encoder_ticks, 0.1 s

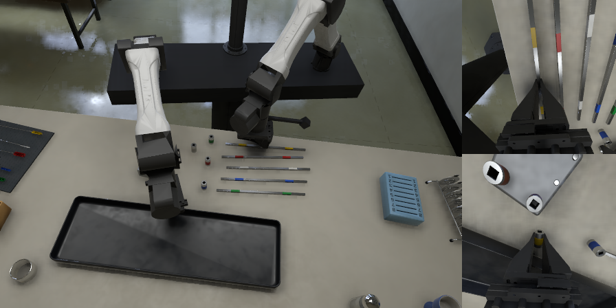R joints 7 60 52 68 90 -5, 512 -249 12, 0 1 -100, -21 98 1, 15. L joints 44 41 88 52 90 -55, 370 52 12, 0 0 -100, 99 -15 0, 5. Camera 897 -166 747, -56 12 -82, 11 99 7
2126,2731,2637,2824,3069,1991,15,2548,2509,3046,2638,3073,1427,5

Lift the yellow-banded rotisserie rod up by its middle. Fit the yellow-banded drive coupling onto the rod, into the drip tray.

2126,2731,2625,2837,3069,1991,5,2548,2509,3046,2639,3073,1427,0
